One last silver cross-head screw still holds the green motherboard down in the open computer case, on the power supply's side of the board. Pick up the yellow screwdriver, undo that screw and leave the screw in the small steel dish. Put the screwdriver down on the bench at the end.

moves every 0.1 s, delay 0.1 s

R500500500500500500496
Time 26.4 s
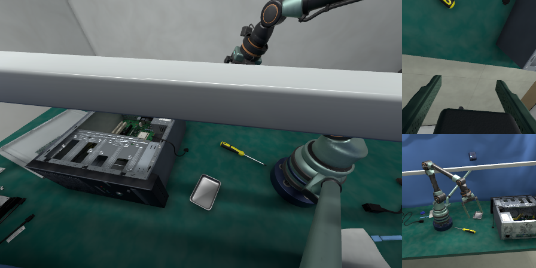C547 R526565367472592528404473494080

R501504496497506502500
R503511490493516504488
R506521482488530507500
R509529474484542509492
R510534470482549510500
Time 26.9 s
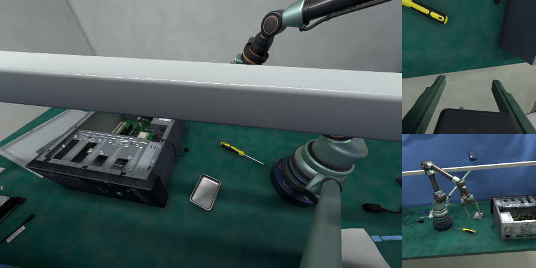C547 R528573360474593524413466536060

R510536469481552509494
R508537471481552506500
R507539474480552501497
R504541479481553499500
R501543484484554499500
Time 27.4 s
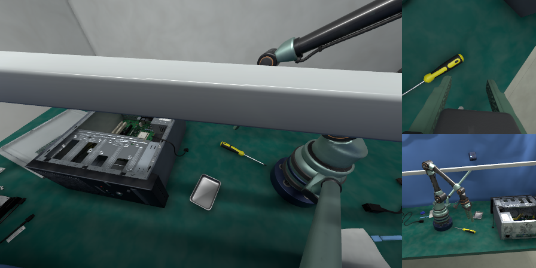C547 R532596346485598511494488599051

R498542491488553501500
R495540497492552503500
R494534501496538504500
R494526502499518504500
R496516502
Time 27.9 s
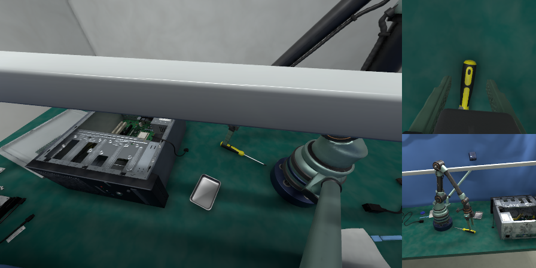C547 R530614345487599509555500583051

hold
R499500500
hold
R500500500500500500496
R499501501
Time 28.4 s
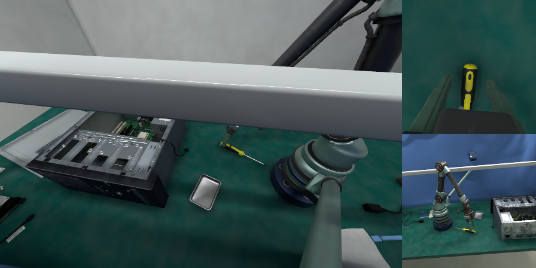C547 R529615345486599509555500584051

R497502502
R496503503500500500497
R496504503
R497504503
R497503503
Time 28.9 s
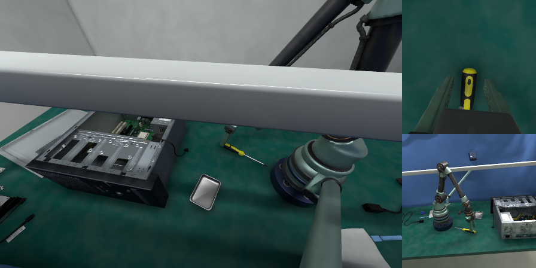C547 R528616347486599509555500584044

R498504502
R499505501
R499506500
R499506500
R499506500
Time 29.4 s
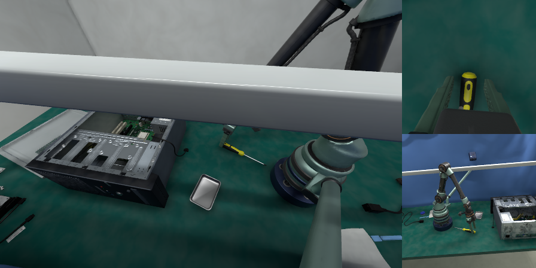C547 R527619347486599509555500584044

R499505501
R499505501
R499506501
R499506500
R499505500500501501500
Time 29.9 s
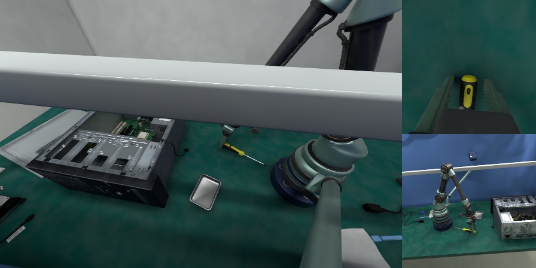C547 R526622348486599509555500583044

R500505500
R500506500500500500500
R499506501
R499506501
R500506501
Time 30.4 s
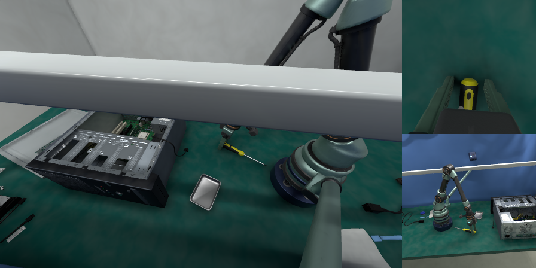C547 R526625348486599510555500583044

R499505501
R500500500
hold
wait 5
R499500501500500500497
hold
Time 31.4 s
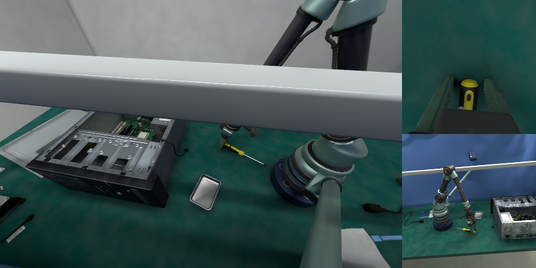C547 R526626348486599510555500583044

R500500500500501500496
hold
R500499500500500500497
hold
R500500500500500500497
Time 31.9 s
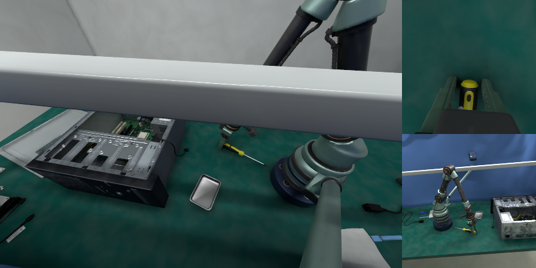C547 R526625348486599510556500583037

hold
R500500500500500500497
hold
R500500500500500500497
hold
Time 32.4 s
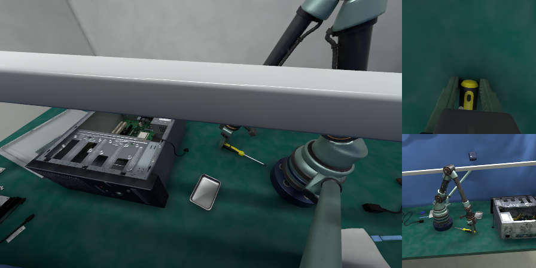C547 R526625348486599510556500583028

R500500500500500500497
hold
R500499500
R500493500
R500484501
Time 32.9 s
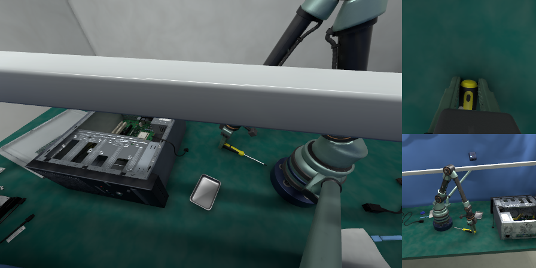C547 R526625348486599510556500583026

R498470501499500499500
R497458501498500497500
R494450502497500495500
R493448503496500494500
R491447503495500493500
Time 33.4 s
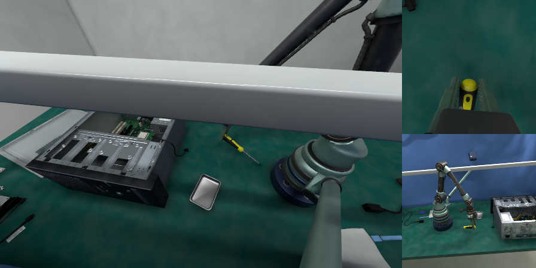C547 R524602349492600506556500583026

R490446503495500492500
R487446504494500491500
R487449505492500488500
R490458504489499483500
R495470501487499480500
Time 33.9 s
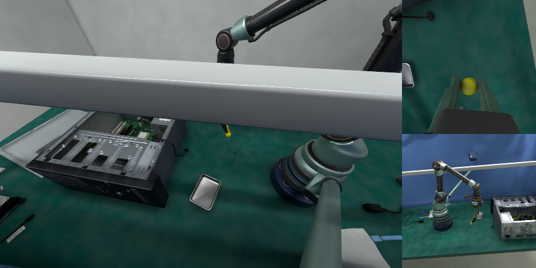C547 R518575351512599492556500583026

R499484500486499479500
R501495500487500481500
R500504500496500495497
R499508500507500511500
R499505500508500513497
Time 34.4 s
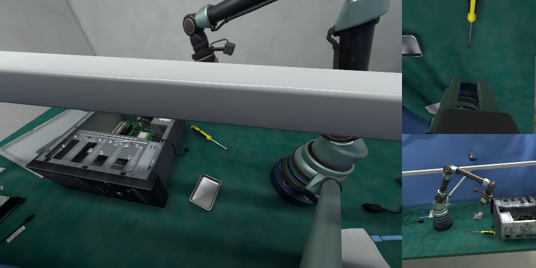C547 R518572350530593480555500583022

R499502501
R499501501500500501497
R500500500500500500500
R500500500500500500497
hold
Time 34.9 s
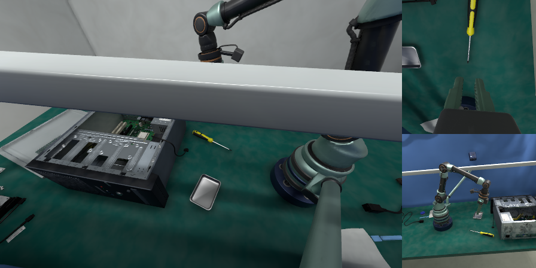C547 R518573351522596485555500583013

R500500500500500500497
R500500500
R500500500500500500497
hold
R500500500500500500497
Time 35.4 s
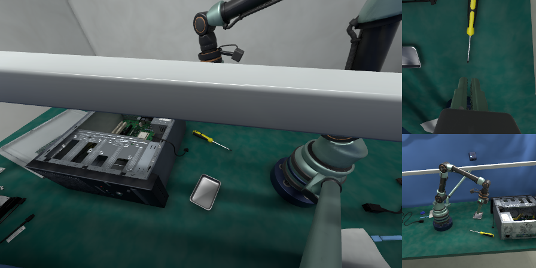C547 R518573351522596485555500583005

R498503502501500502528
R494508504504500506500
R489515507507500510538
R484521509510500515500
R480526512512500518505
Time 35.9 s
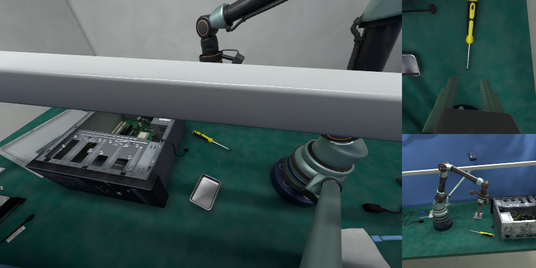C547 R514579353509599494555500583038

R478530513512499519500
R477535514512499519505
R475542515512500519500
R475547516510500516500
R477551515507500511500
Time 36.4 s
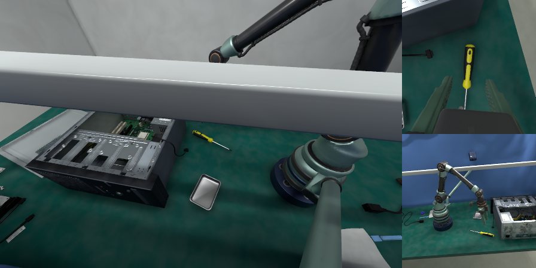C547 R501599361477596515555500584048

R482545512504500507500
R489533507502500503500
R494519504501500501503
hold
hold
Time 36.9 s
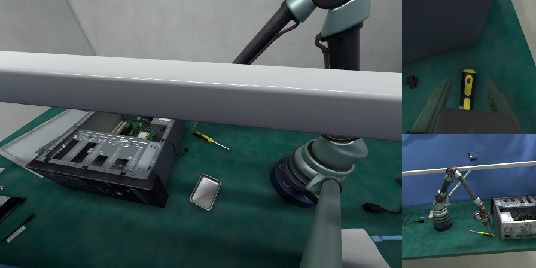C547 R495614365471594519554500584051

R500500500
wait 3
R500501500500500500497
R499503501500500500496
R499505501
R499506501500500500497
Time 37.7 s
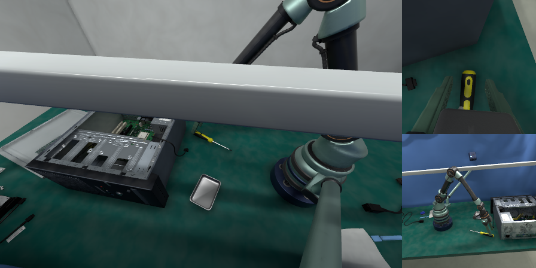C547 R495615365471594519554500584047

R499506501
R498506501
R499505501
R499505501
R498505501
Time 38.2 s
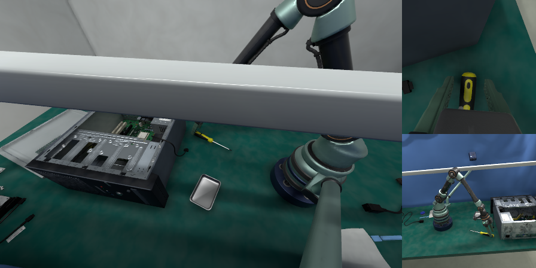C547 R494618366471594519554500584044

R498506501
R498505502
R498505502
R499506501
R499506500
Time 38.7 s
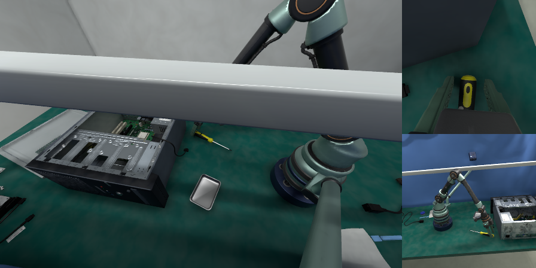C547 R493621366471594519555500584044

R498505501
R498505501
R498505501
R498505501
R499506501
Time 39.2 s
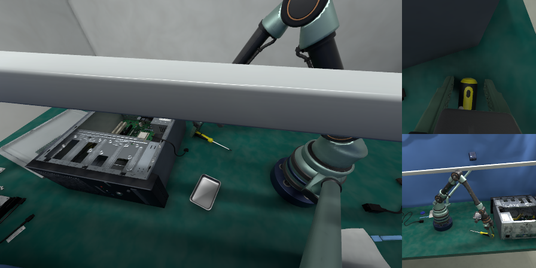C547 R492624367471594519554500584044

R499506501
R500500500
hold
hold
hold
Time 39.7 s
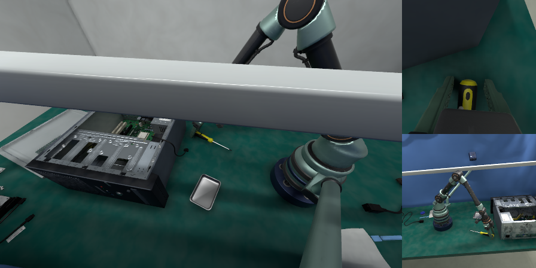C547 R492625367471594519555500584044

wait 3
R500500499500500500497
R500499499500500500496
hold
R500500500
R501501500500500500497
hold
R500500500500500500497
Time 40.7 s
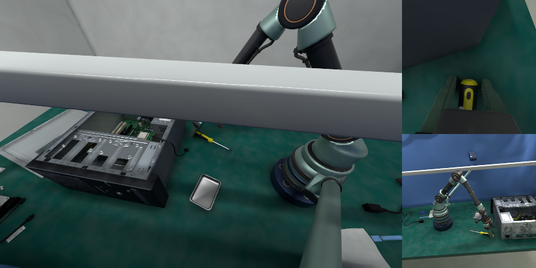C547 R493625367471594519554500584037

hold
R500500500500500500497
hold
R500500500500500500497
hold
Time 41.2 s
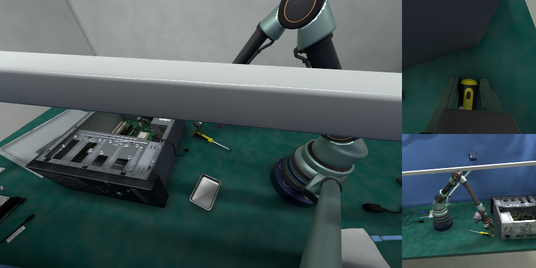C547 R493625367471594519554500584028

R500500500500500500497
hold
R500500500500500500497
hold
R500498500
R500492500500500500496
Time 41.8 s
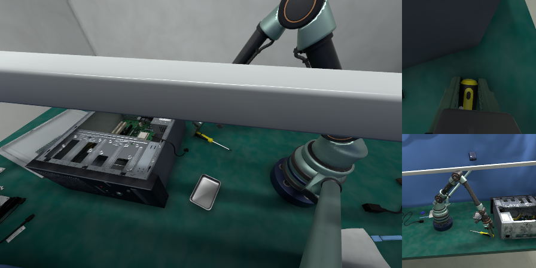C547 R493625367471594519554500584026

R501484500500500499509
R504469498498500497500
R508456495496500493500
R513448492493500490500
R517446489492500487500
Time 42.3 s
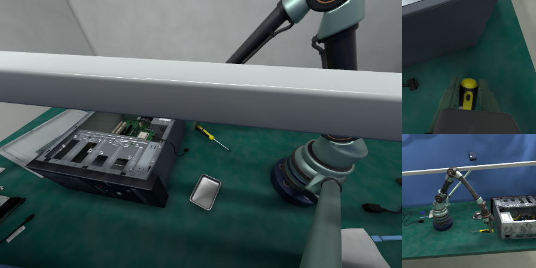C547 R497604364482598512554500584026

R521446487491500486500
R524447486491500485500
R528450484490500484500
R529454482488500482500
R524460485486501479500
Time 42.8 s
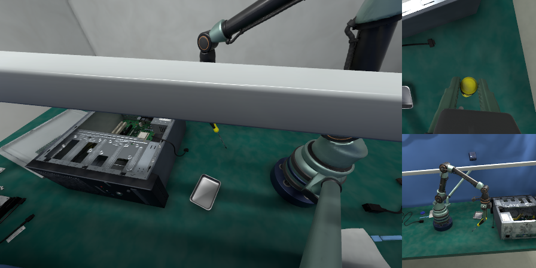C547 R509580357506600496554500584026

R517467490485501477500
R510481494485501476500
R504493497485500477500
R502500498485500477500
R501500499487500480500
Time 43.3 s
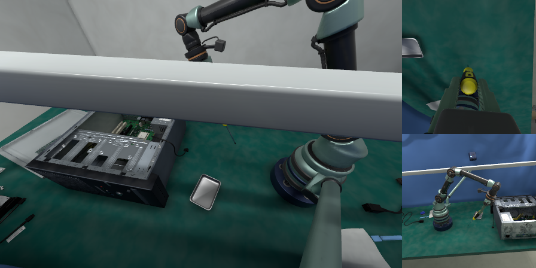C547 R514571353545584470555500583026

R500502500497500495500
R499504501508500512500
R499506501514500522500
R499508501515500523500
R498509501515500523500
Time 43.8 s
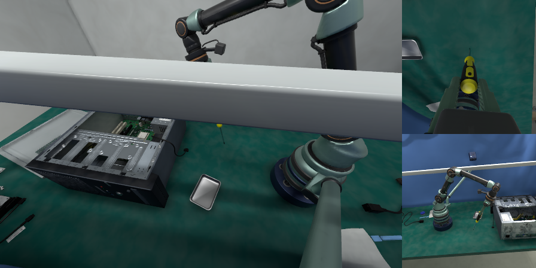C547 R514574354525595483555500583026

R498509501515500522500
R498510501513500519500
R499511501509500514500
R499511501505500508500
R500512500
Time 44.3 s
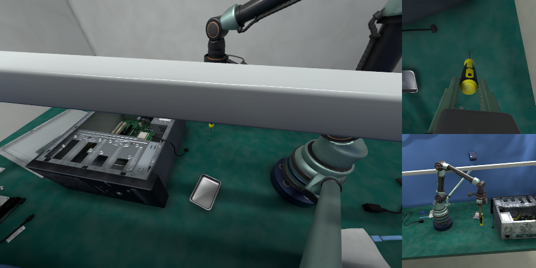C547 R513579354499600501555500583026

R500509500
hold
hold
hold
R499502500
R498502501
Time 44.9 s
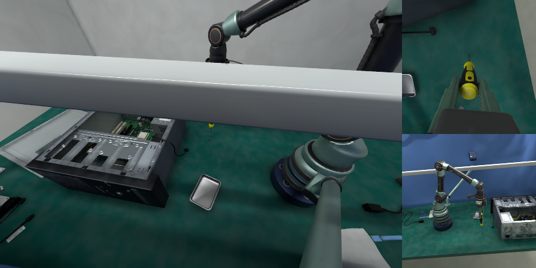C547 R513580354499600500555500583026

R498502502
R498503502
hold
hold
hold
R500501500500500499490
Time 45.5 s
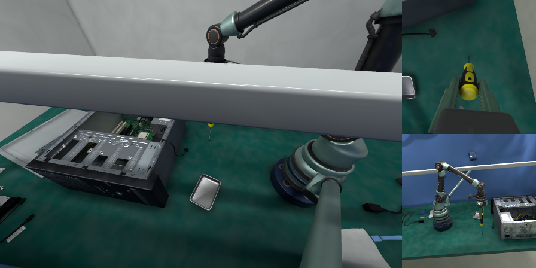C547 R512580355499600500555500583026

R500499500
R500489498501496501500
R499474497502490503500
R499457495503476504500
R498445494505462504500
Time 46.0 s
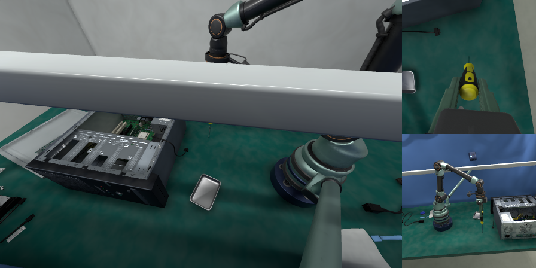C547 R512571354496600503540499592025

R496439493507454504500
R494440491508452504500
R488444489510450504500
R481450488512449505500
R471460488513448504500
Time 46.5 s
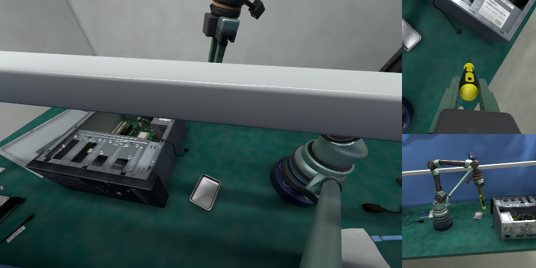C547 R506538348480597511448480583025

R461471488513448503500
R450487488513448500500
R443499489512449498500
R439507490512450496500
R438509491512451496500
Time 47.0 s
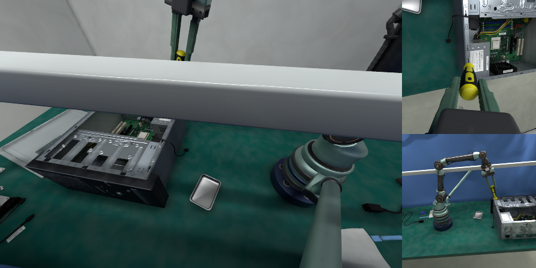C547 R478534343474596509403474502025

R440510491511453497500
R445510491510457497500
R458508493508467498500
R472505496505479500500
R486502497503489501500
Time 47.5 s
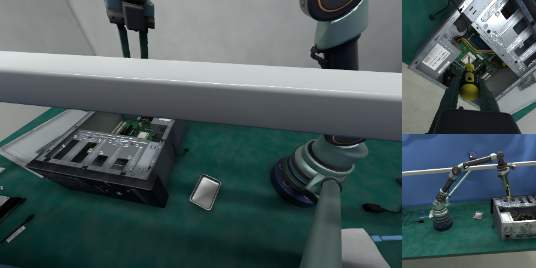C547 R457538340474596507418482446025

R495501499
R499500500500500500500
hold
hold
R496508503499501497500
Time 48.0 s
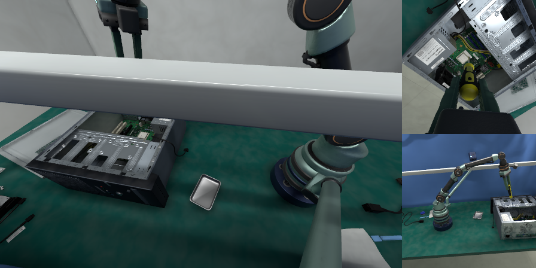C547 R456538340474596507420482443025

R492517506498501494500
R491530508498501492500
R491538508498501492500
R492541506498501493500
R493540504498500494500
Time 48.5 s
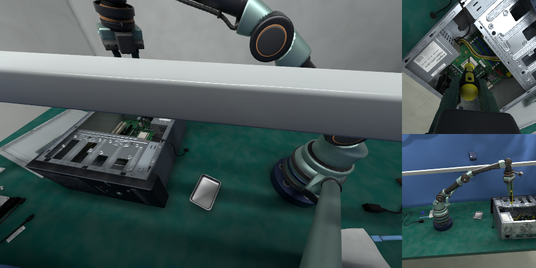C547 R451556343487599504417491445025

R495535503499500496500
R496530502499500497500
R497524501499500498500
R497520500499500498500
R498515500500500498500
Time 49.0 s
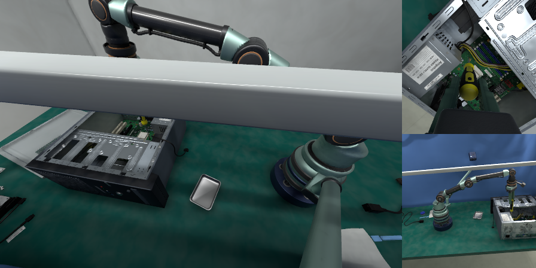C547 R449570344493600502416495445025

R499512498
R500509496500499499500
R500506494500499498500
R500504493499499498500
R501503493500499499500
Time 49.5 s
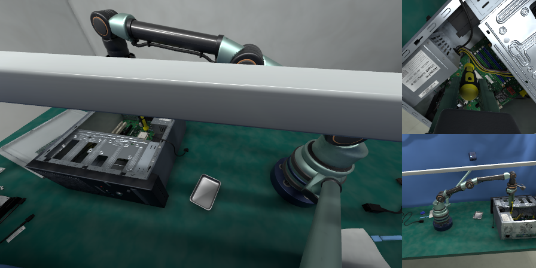C547 R449574341495600501417497444025

R501503495
R501503497500499500500
hold
hold
hold
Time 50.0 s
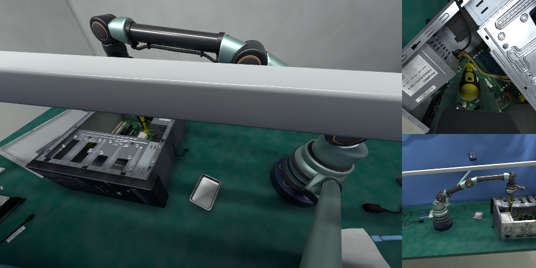C547 R450575340495600501418497443025

R499499500499523500500
R498499499498546500500
R499500499497556501500
R499500499497556501500
R499500499497556501500
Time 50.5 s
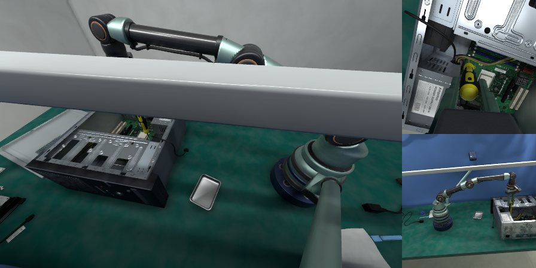C547 R449574340495600501401495513025

R500501499497556500500
R500500500497557501500
R500500500497557501500
R500499500497557500500
R500500499497556500500
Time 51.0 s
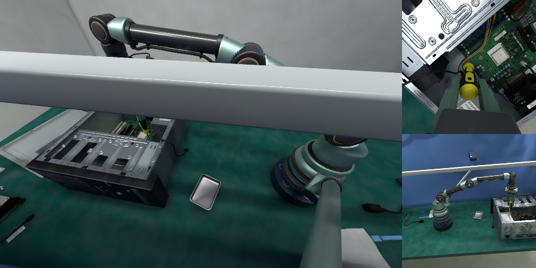C547 R449574340495600501460497592025

R501501499497557500500
R500500499497557500500
R500500500497557501500
R500500500497556501500
R500500500497557501500
